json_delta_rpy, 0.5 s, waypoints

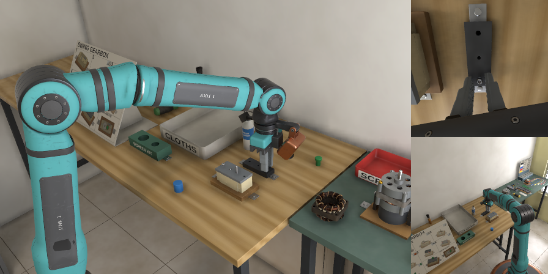R 654 -208 34, 0 0 -100, 98 18 0, 18. Camera -139 -850 762, 57 64 -52, 71 -70 -9

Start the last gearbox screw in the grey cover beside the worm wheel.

{"arm": {"position": {"x": 0.7, "y": -0.7, "z": 19.4}, "grip": 0.00}}
